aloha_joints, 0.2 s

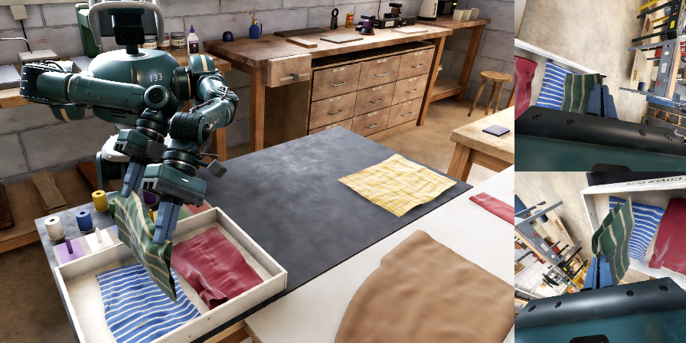R joints 112 -2 -104 65 -107 95 -146, 603 -25 213, 55 -42 -73, -28 73 -63, 2. L joints 94 1 -71 28 77 -57 -123, 763 32 210, 63 -35 -69, 29 -73 62, 2. Torso joints 291. Base. Camera 1311 45 651, -83 24 -50, 27 96 2
[1.644, 0.015, -1.238, 0.483, 1.352, -0.986, -2.155, 0.02, 1.947, -0.034, -1.819, 1.136, -1.865, 1.652, -2.542, 0.02, 0.291, 0.000, 0.000, 0.000]

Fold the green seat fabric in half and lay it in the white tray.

[1.643, 0.018, -1.238, 0.487, 1.352, -0.985, -2.153, 0.00, 1.948, -0.036, -1.820, 1.136, -1.866, 1.653, -2.542, 0.02, 0.290, 0.017, -0.030, -0.003]
